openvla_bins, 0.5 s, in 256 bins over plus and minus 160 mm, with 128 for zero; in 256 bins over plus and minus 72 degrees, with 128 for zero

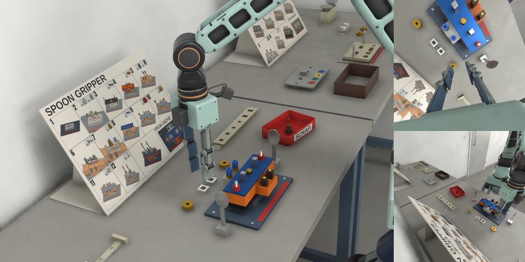R 8 82 1275, 9 87 48, 63 33 -71, 38. Base. Camera 814, -8 -87 -48

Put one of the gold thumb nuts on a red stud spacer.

104 159 155 130 155 143 70 128 128 128
